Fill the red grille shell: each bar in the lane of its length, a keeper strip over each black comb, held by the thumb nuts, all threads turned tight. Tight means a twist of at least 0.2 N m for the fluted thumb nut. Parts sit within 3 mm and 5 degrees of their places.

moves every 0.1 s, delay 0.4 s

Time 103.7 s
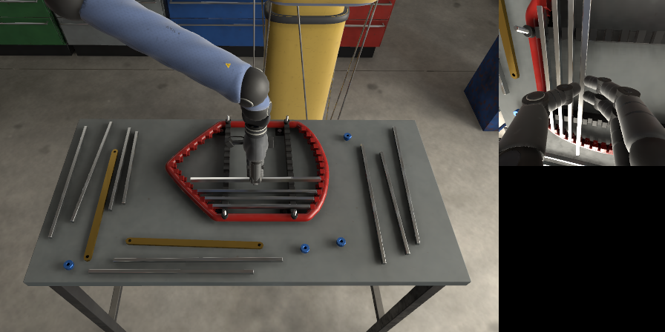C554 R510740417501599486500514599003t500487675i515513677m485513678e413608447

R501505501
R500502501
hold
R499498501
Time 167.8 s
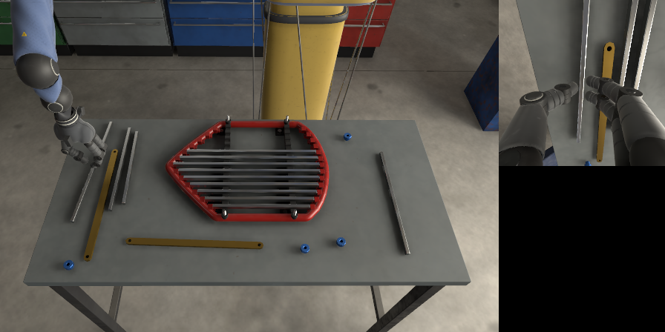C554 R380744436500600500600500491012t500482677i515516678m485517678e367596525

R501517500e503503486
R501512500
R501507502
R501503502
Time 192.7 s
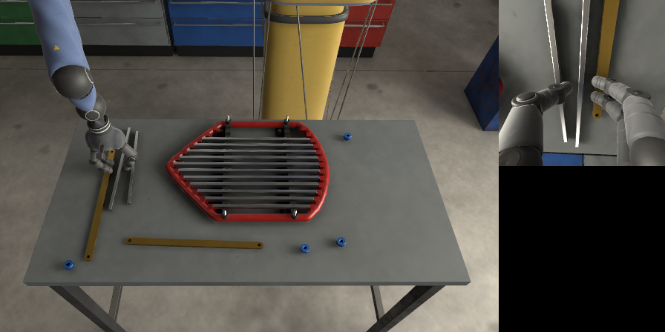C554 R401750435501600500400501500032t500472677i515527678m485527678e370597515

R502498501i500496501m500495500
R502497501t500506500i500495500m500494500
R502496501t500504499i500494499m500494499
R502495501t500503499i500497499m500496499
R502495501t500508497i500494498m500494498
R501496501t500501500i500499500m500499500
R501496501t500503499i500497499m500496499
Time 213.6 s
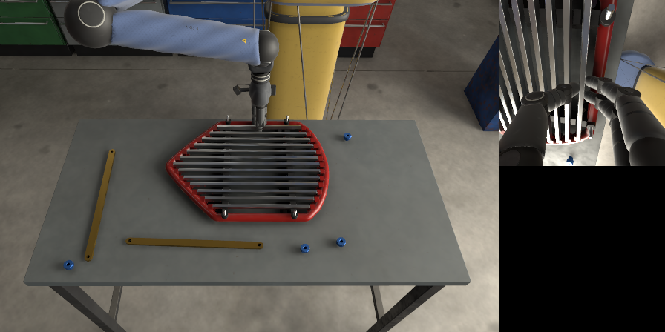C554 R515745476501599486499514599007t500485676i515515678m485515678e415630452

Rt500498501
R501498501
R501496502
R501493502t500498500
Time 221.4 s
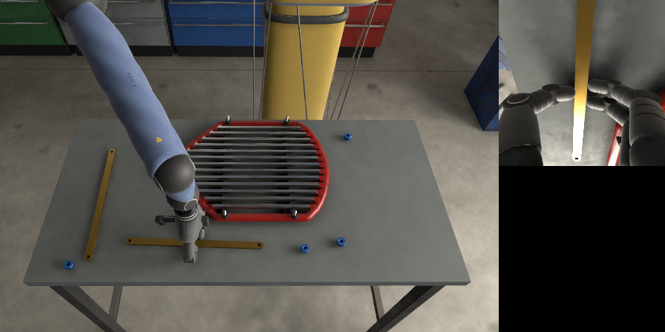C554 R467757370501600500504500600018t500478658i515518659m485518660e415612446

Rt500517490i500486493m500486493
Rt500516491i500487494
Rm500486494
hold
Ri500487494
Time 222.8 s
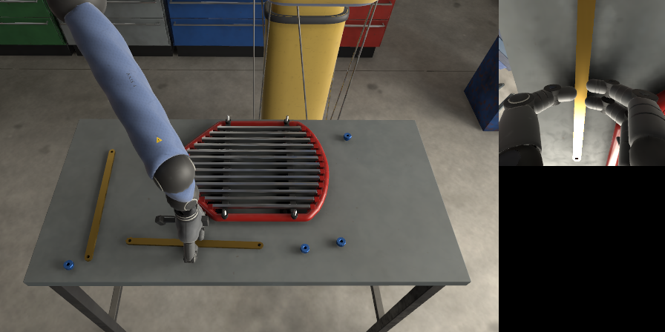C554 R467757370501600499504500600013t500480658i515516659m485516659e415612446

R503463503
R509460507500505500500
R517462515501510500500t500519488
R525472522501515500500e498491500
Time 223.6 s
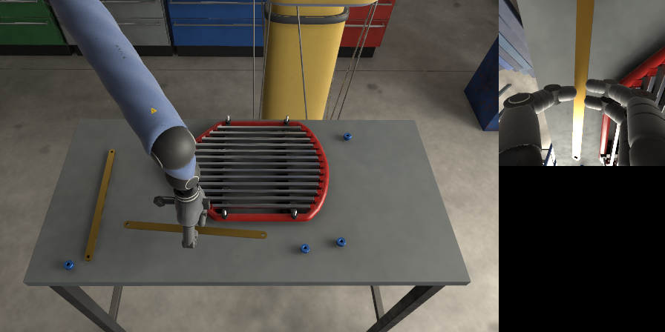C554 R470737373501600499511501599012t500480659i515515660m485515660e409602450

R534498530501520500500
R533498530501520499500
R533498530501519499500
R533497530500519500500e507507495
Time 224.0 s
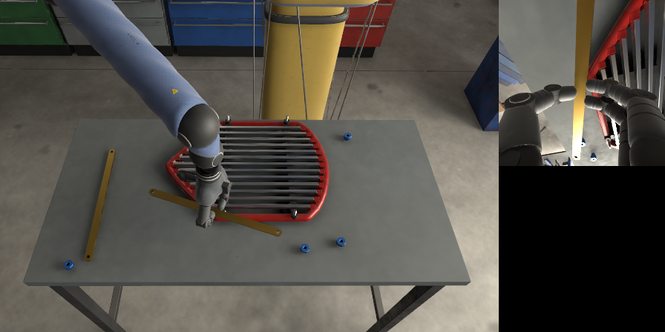C554 R483734385500600500537500593012t500480659i515515660m485515660e409603450

R534497530500519500500e510508493
R534498530501519499500e511510493
R534498531501520499500e511511493
R534497529500520499500e513507491
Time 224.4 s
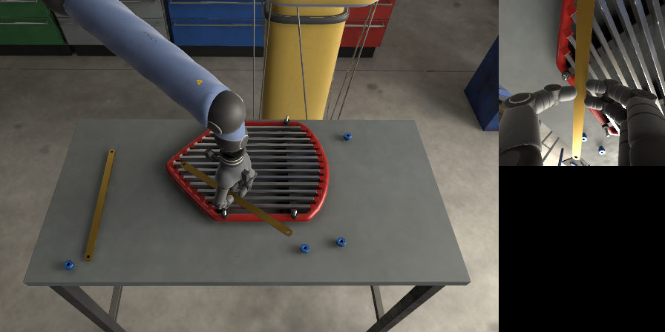C554 R497734397500600500562500578012t500480659i515515660m485515660e411607448

R534497529500519500500e517497485
R533498530501519500500e519497484
R534497530501519499500e519504487
R533498531501520499500e519506488
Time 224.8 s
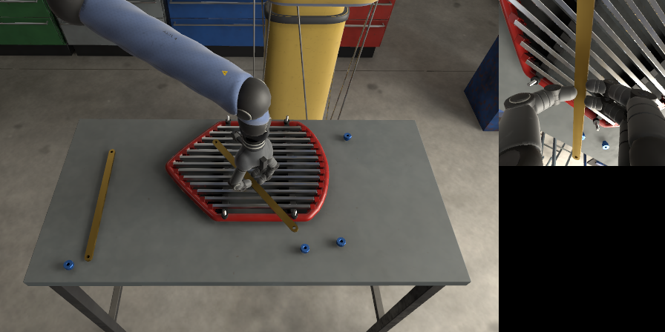C554 R510734409501600500582499557012t500480659i515515660m485515660e416611445

R532498530500519499500e523496484
R531500528500518500500e524497483
R528502524501516500500e521507488
R519507517501511500500e513511494
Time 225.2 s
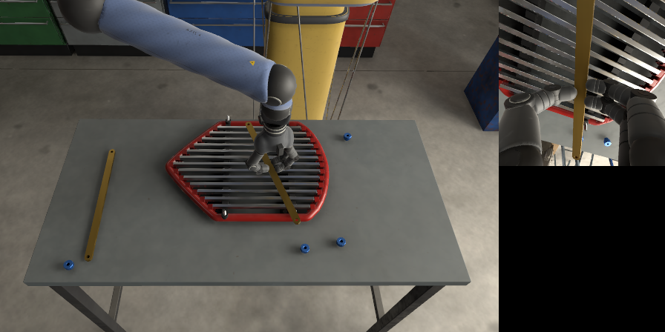C554 R524734422501600500595499532012t500480659i515515660m485515660e424611438

R510510510500506499500
R504506505
hold
R501497501
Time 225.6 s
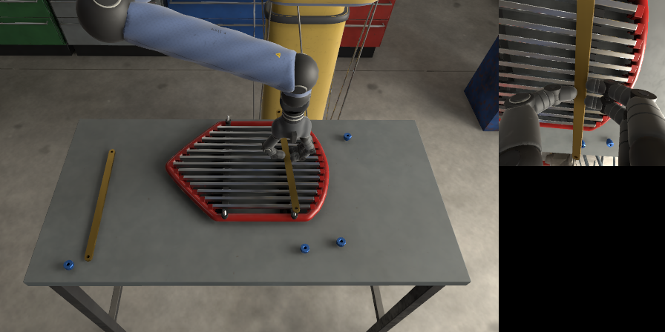C554 R537735433501600500600499505012t500480659i515515660m485515660e435612432

hold
R502498501500500501500
R503498501500500503500e513493492
R503499501501500506500e523488485
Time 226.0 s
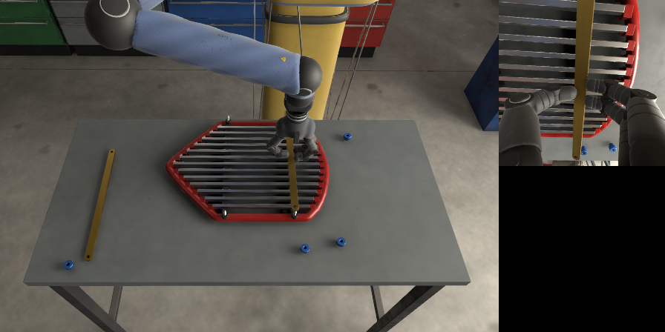C554 R539738435502600500600498500012t500480659i515515660m485515660e437615431

R504499500501500507500e529487483
R504499501501500507500e528487484
R503499501500500505500e520487488
R500500501e511490494
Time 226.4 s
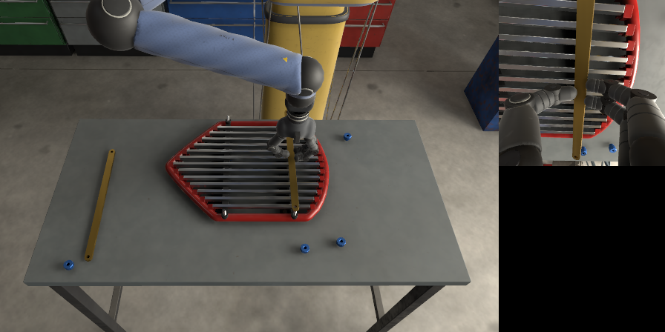C554 R539739436500600500600500500012t500480659i515515660m485515660e439615430

R500500501e502494498
Re500498500
hold
hold
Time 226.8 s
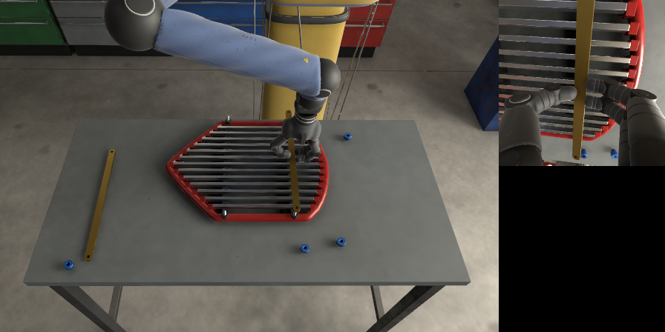C554 R540740435492600501600508500012t500480659i515515660m485515660e451609423

hold
R501497501499500502500e507493496
R501496501499499504500e517486491
R501495501499499505500e522485490
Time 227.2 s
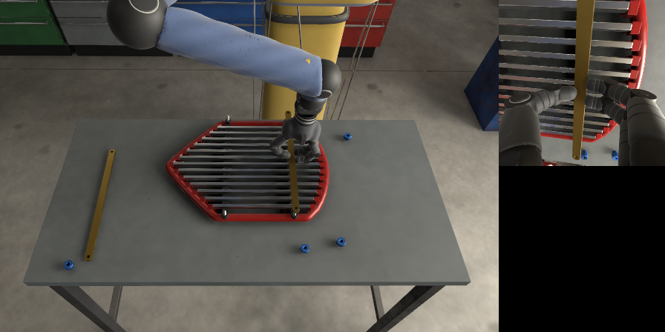C554 R540740435491600501600509500012t500480659i515515660m485515660e452608422

R501496501499500505500e520486491
R501498501e512492495
R501500501t500519487i500487493e504499499
R500500501e499502501
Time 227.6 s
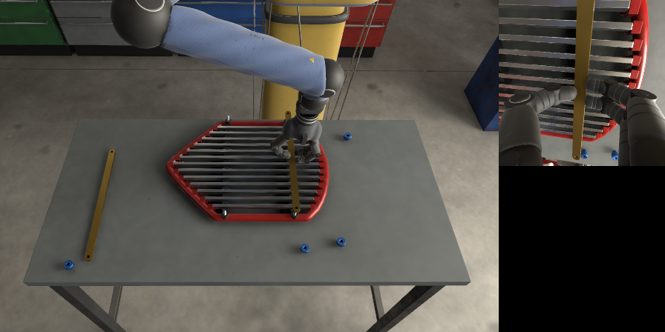C554 R540740435489599500599511500012t500480659i515515660m485515660e456605420

R500499501e498500501
hold
hold
R501496501501500501500
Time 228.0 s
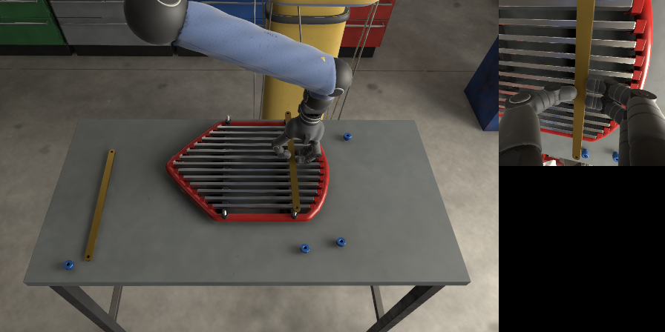C554 R540740435484599499599516500012t500480659i515515660m485515660e462602418

hold
R501497501501500500500
hold
hold
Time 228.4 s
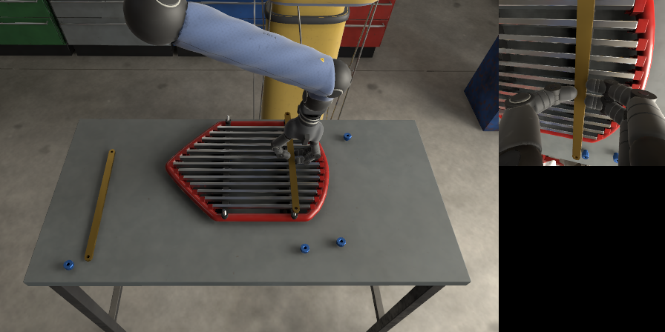C554 R539741435484599499599516500012t500481659i515515660m485515660e462602418

hold
R501498501
R501499501
R501500501
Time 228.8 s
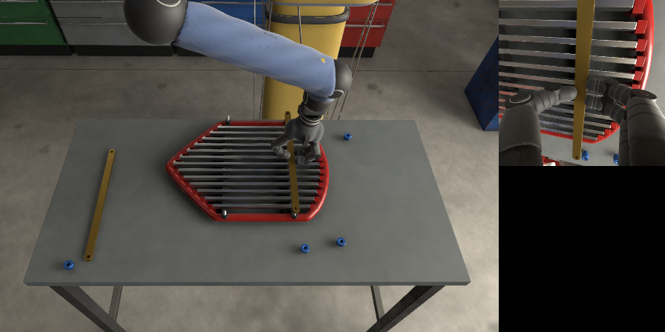C554 R539741435484599501599516500012t500481659i515515660m485515660e462602418

R501500501
R501500501
R501501501
R501502501
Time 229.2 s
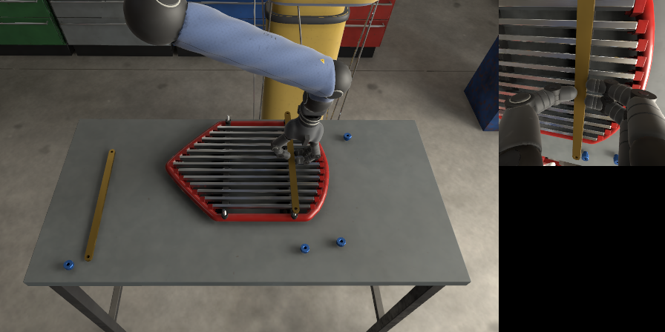C554 R539741435484599501599516501012t500481659i515515660m485515660e462602418

R501503501
R501503501
R501502501
R501500501
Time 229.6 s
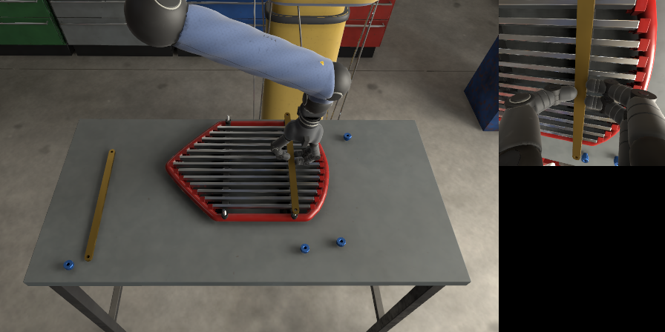C554 R539743435484599501599516501012t500481659i515515660m485515660e462603418

hold
hold
hold
R501500501
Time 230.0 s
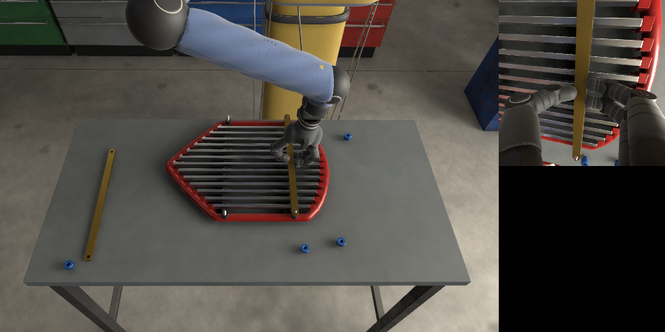C554 R539745435484599501599516500012t500481659i515515660m485515660e462605418

R501502501
R501503501
R501502501
hold
R501499501
hold
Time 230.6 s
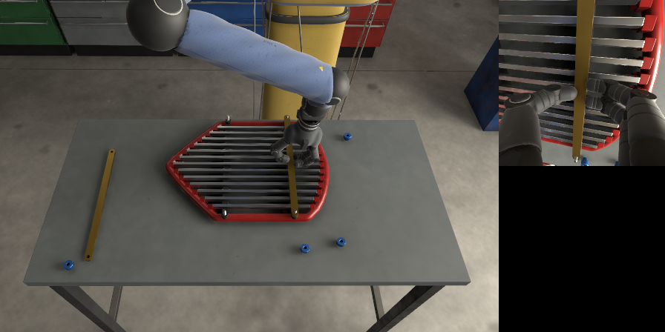C554 R539746435484599501599516500012t500481659i515515660m485515660e462606418

hold
hold
R501499501t500510494i500493497m500492497
Rt500499500i500499500m500499500
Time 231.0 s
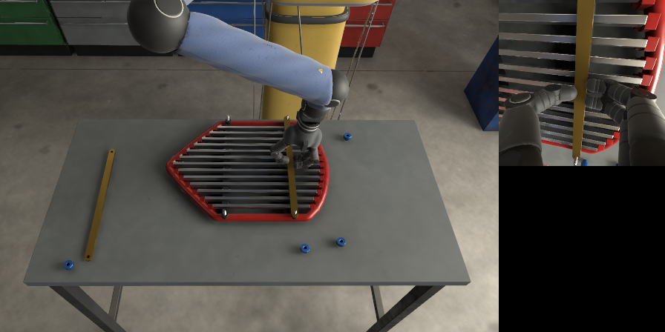C554 R539747435484599501599516500012t500481659i515515660m485515660e462607418

Rt500498500i500501500m500501500
Rt500497500i500503500m500503500
Rt500496500i500505500m500504500
Rt500495500i500506500m500507500
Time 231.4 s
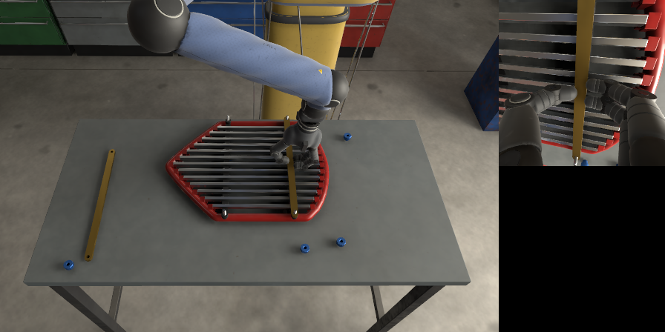C554 R539747435484599501599516500012t500481659i515515660m485515661e462607418

Rt500497500m500507500
Rt500500499i500503500m500506500
Ri500502500m500504500
Rm500503500
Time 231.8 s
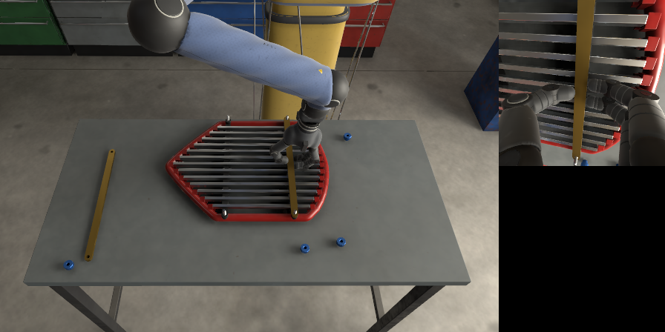C554 R539747435484599501599516501019t500477659i515519660m485518660e462607418

hold
Ri500501500m500501500
hold
Rm500499500
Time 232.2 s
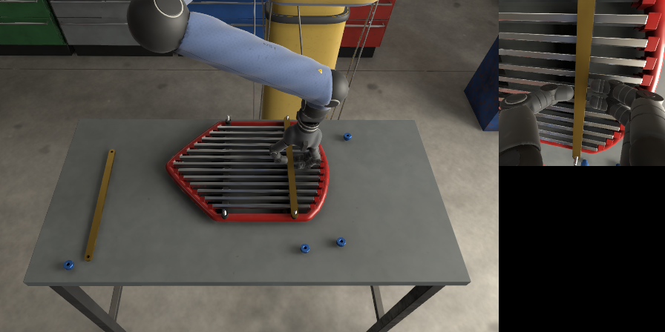C554 R539747435484599501599516500025t500476658i515522660m485524660e462607418

hold
R501498501
R501497501m500499500
R501495501
R501492501i500499500
R501489501
R494487500
R481486497e477486506
R466488494499500499500e461483513
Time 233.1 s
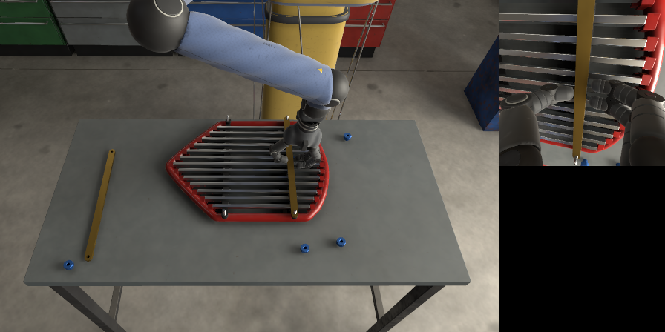C554 R539747435484599501599516500025t500476658i515523660m485524659e462607418

R454492492e448486520
R447496491500500498500e442489527
R445498490e442491530
R446498490500500499500e444491532
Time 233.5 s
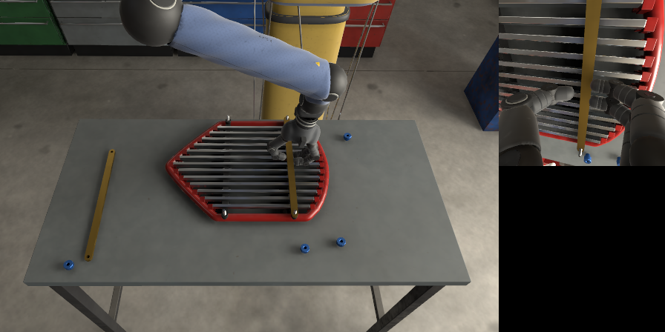C554 R536742435484599501599516500024t500476658i515522660m485523659e458603419

R447499490500500499500e446491534
R447498490500500498500e449490537
R446498490
R446499490499500499500
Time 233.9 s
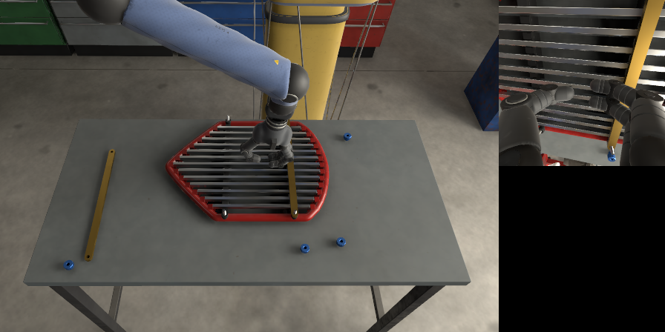C554 R514740430486599500599514501024t500476658i515522660m485523659e435597429

R446499490499499498500e452501546
R446498490e454508549
R445498491500500499500e460505546
R446498491500500499500e469498539
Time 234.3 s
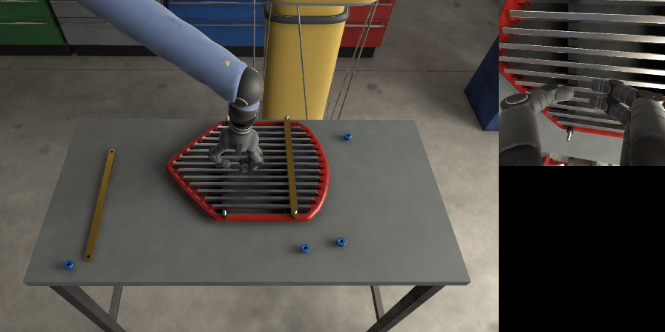C554 R492740426489599501599511501024t500476658i515522660m485523659e414593443

R446498489500500499500e474495535
R447498490500500499500e475496535
R447498490499500498500e478496534
R446498490e479504535
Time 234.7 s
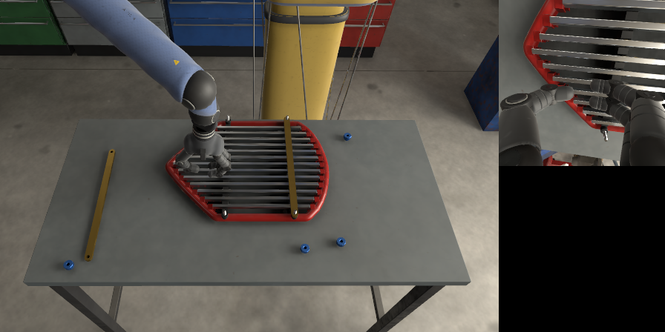C554 R468740421492600500600508502024t500476658i515522660m485523659e396594462

R445498490499500499500e482509533
R445499491500500499500
R446498490500500499500
R447498490499500499500
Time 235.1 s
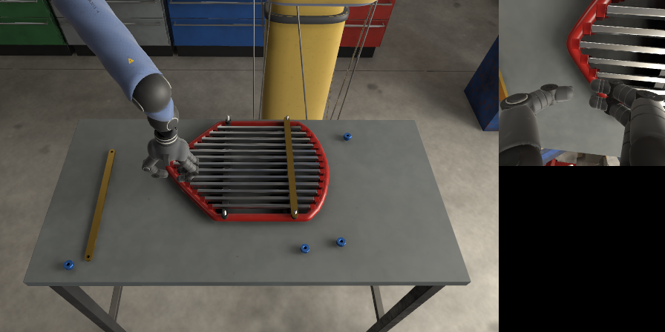C554 R445740416494600501600506502024t500476658i515522660m485523659e386592477

R447498490499500499500e493499515
R448500491499500499500e496498509
R451503491500499499500
R461509494
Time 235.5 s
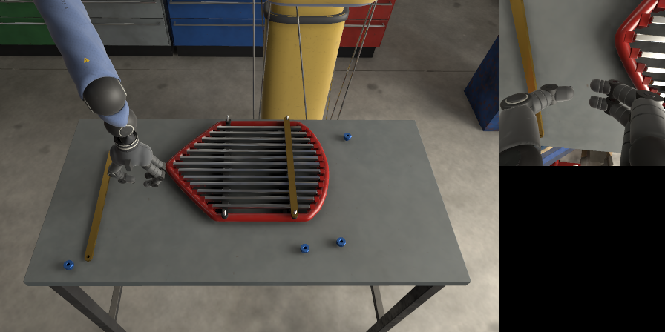C554 R422740412497600501600503502024t500476658i515522660m485523659e379593489

R476515496499500500500
R489512498
R497505501
hold
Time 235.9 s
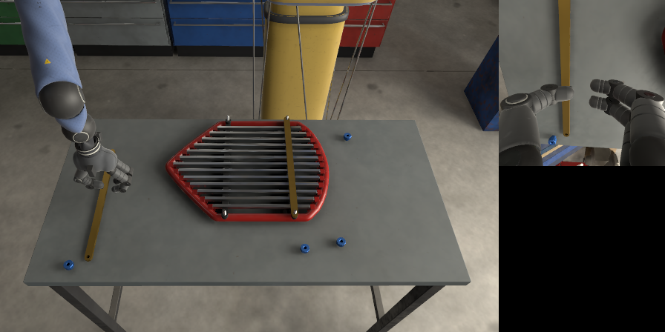C554 R400741407500600500600500503024t500476658i515522660m485523659e377593494

hold
R502498501500500500500
hold
hold
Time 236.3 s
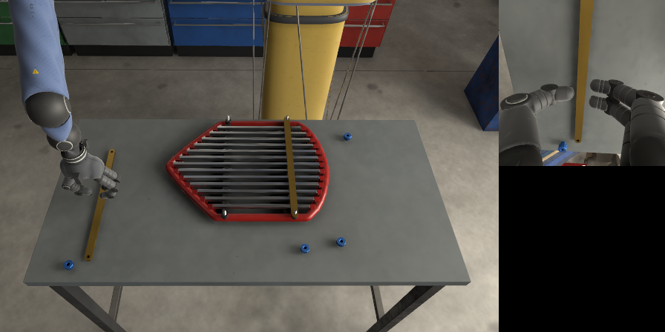C554 R392746406500600500600500503024t500476658i515522660m485523659e377595493

R501506501
R501513501t500503499i500497499m500498500
R501516501t500501500i500499500m500499500
R500515501500500500500t500504499i500497499m500497499
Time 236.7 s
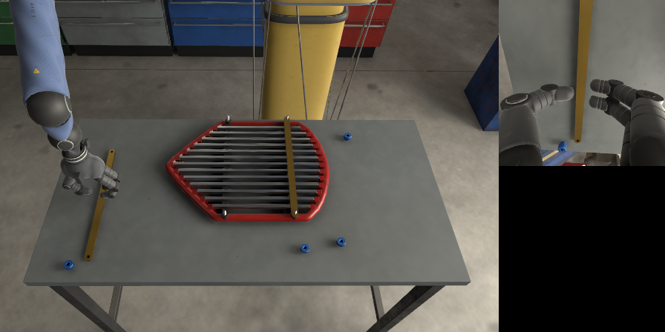C554 R393746406500600500600500503024t500476658i515522660m485523659e377595493

R501514502t500500501i500500501m500499501
R501512502t500501500i500498500m500499500
R501509501t500499501i500501501m500500501
R501505500i500501500e504503492
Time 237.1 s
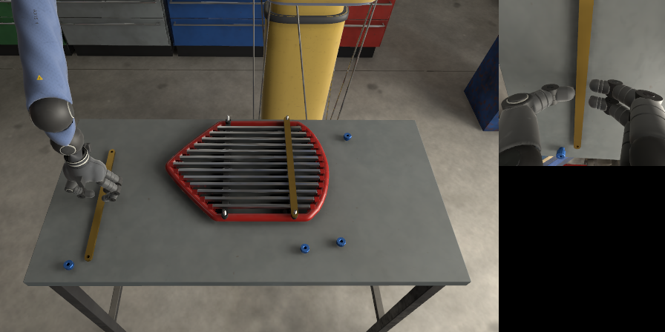C554 R393751406500600500600500503021t500477658i515521660m485522659e378597491

hold
hold
Ri500502501
Rt500499501
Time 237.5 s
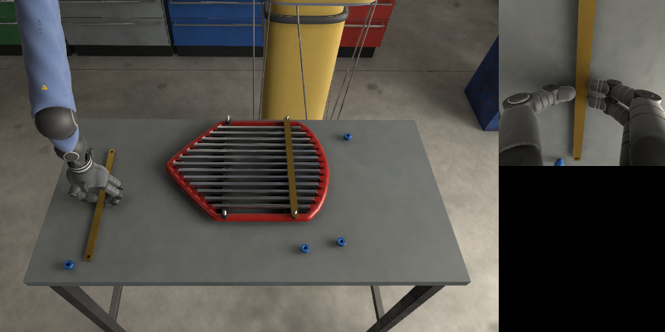C554 R392757406500600500600500503019t500478658i515520660m485521660e379600489

Ri500497501m500496501
Ri500496501
Rm500495500
Ri500495500m500495500
Rt500503499i500498499m500498499
Rt500510495i500493496m500494496
